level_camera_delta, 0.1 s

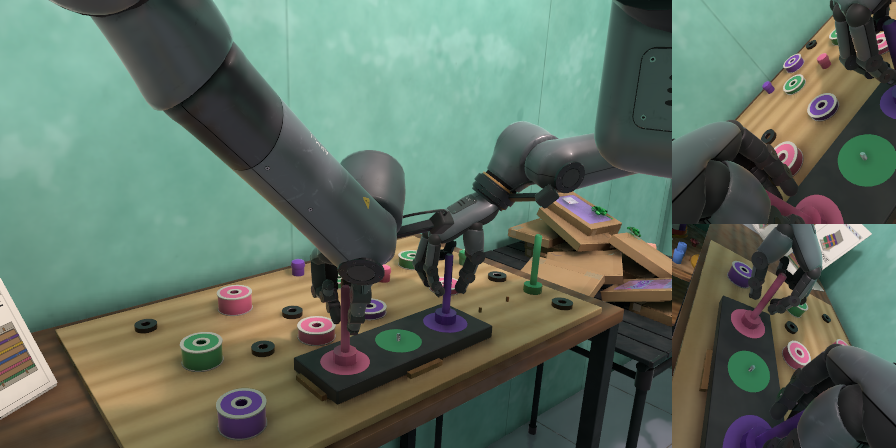R 168 349 798, 0 100 2, -100 0 -8, 17, tips 17 30 124, 25 63 125, 6 63 124, -13 40 67. L 17 347 688, 0 100 1, 32 0 -95, 17, tips 17 -30 124, 25 -63 125, 6 -64 125, -13 -41 66. Camera 447, 0 31 95, 100 0 0

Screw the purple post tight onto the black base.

R499499501499452500499t500502500i500499500m500500500r500500500 L499500500500457501489t500495500i499506500m500505500r500500500
